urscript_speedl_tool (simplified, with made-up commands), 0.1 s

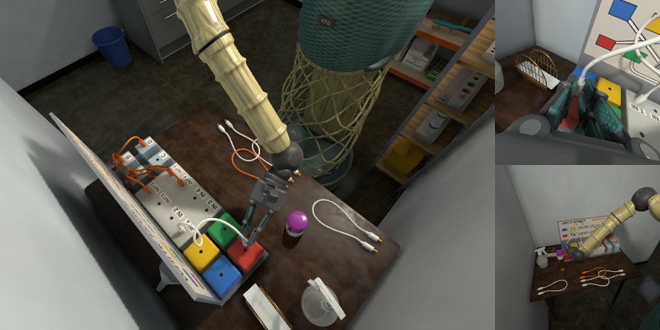R -22 663 174, -45 43 -78, -87 0 50, 15. Base. Camera 801, -3 86 51, 100 4 0

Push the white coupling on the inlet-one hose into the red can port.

speedl(in_tool([0.000, 0.000, 0.000, 0.00, 0.00, 0.00]), a=5)
rq_move(255)
set_base([0.000, 0.000, 0.00])
